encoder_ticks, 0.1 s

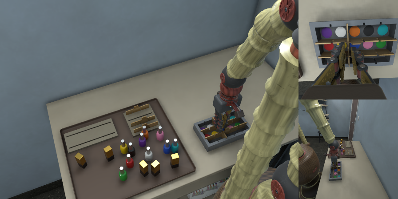R joints -11 5 39 114 -1 22 -9, 422 73 72, -1 -1 -100, 36 -93 1, 13. Torso joints 254. Base. Camera -234 344 1011, 65 2 -76, -1 -100 -3
1924,2105,2492,3348,2033,2297,1945,13,254,0,0,2048

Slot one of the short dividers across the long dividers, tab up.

1900,2077,2470,3356,2034,2335,2002,13,254,0,0,2048
